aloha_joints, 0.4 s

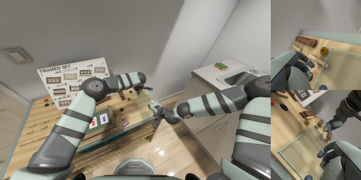R joints 123 34 31 134 11 43 -46, 446 -111 891, 18 9 -98, 88 42 20, 28, tips 13 11 91, 13 67 91, 5 36 63, -8 34 56. L joints 106 -8 58 60 59 1 -14, 609 -22 905, -8 2 -100, -99 -7 8, 28, tips 13 -11 91, 13 -68 92, 5 -36 62, -9 -34 55. Torso joints 717. Base. Head 0 47. Camera 134 -2 1450, 68 0 -73, 0 -100 0
[1.846, -0.143, 1.005, 1.050, 1.032, 0.021, -0.249, 0.35, 0.013, -0.011, 0.091, 0.013, -0.068, 0.092, 0.005, -0.036, 0.062, -0.009, -0.034, 0.055, 2.153, 0.595, 0.533, 2.338, 0.195, 0.744, -0.798, 0.35, 0.013, 0.011, 0.091, 0.013, 0.067, 0.091, 0.005, 0.036, 0.063, -0.008, 0.034, 0.056, 0.717, 0.000, 0.000, 0.000, 0.000, 0.819]

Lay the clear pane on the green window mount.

[1.777, -0.158, 0.960, 0.982, 0.957, 0.026, -0.295, 0.35, 0.013, -0.011, 0.091, 0.013, -0.068, 0.092, 0.005, -0.036, 0.062, -0.009, -0.034, 0.055, 2.039, 0.539, 0.535, 2.287, 0.148, 0.829, -0.798, 0.35, 0.013, 0.011, 0.090, 0.013, 0.068, 0.091, 0.005, 0.036, 0.063, -0.008, 0.034, 0.056, 0.717, 0.000, 0.000, 0.000, 0.000, 0.819]
